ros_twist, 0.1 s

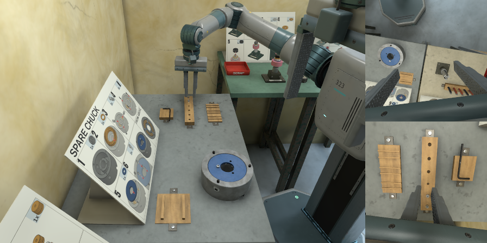R 505 -441 80, 0 0 -100, 91 -42 0, 24. L 527 219 414, 0 0 -100, 0 100 0, 128. Base. Camera 846 473 648, -25 -76 -59, -95 32 0

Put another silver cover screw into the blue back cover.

right_twist: {linear: {x: -0.007, y: -0.045, z: -0.065}, angular: {x: 0.00, y: 0.00, z: 0.25}}
right_gripper: {position: 0.024}
left_twist: {linear: {x: -0.001, y: -0.003, z: 0.001}, angular: {x: 0.00, y: 0.00, z: 0.00}}
left_gripper: {position: 0.128}
cmd_vel: {linear: {x: 0.000, y: 0.000}, angular: {z: 0.00}}
